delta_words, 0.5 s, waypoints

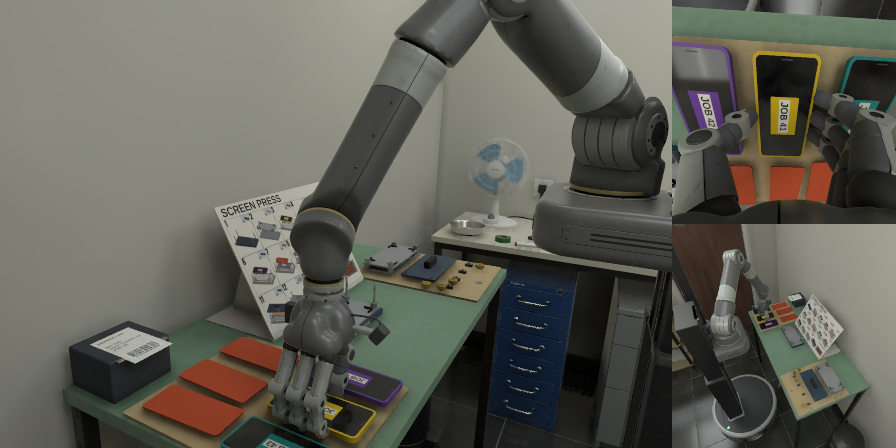R -14 449 651, -1 100 -1, -49 -2 -87, 71, tips 0 -48 176, 30 46 178, 0 46 178, -30 46 178. Base. Camera 481, 0 24 97, 100 -2 0

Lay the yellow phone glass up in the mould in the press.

R up 10 close 15t500512498i500494499m500493499r500494499
